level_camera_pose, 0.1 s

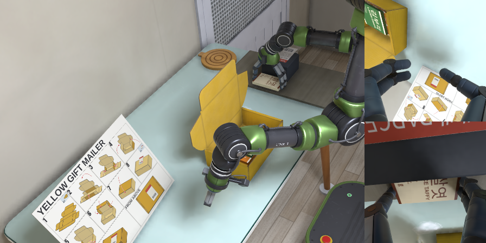R 204 1078 1455, -4 100 -5, 80 0 -60, 114, tips 0 -65 147, 12 67 147, -12 67 147. L -48 967 836, -16 83 53, -39 44 -81, 47, tips 0 33 129, 12 -32 131, -12 -32 131. Base. Camera 1114, -9 65 76, 99 14 0
R551770614496600495580500440114t500500500i500500500m500500500 L488742459484583553461544419047t500500500i500500500m500500500 B500500500

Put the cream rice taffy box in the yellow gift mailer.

R551760614496600495580500440099t500531502i500473503m500471503 L488742459484583553461544419048
